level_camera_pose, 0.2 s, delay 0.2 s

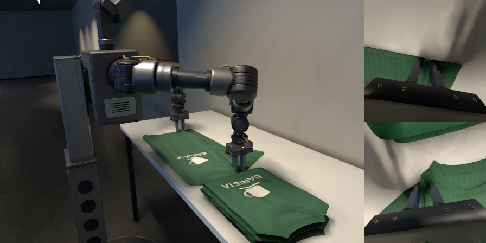R 226 541 1107, 0 100 0, -91 0 -41, 27. L -34 541 1676, 0 100 1, 91 0 41, 27. Base. Camera 555, -1 28 96, 100 4 0
R557635527500600500409500459027 L492635669500600501591500541027 B500500500

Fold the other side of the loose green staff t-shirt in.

R555636526500600500409500459018 L490636669500600500591500541018
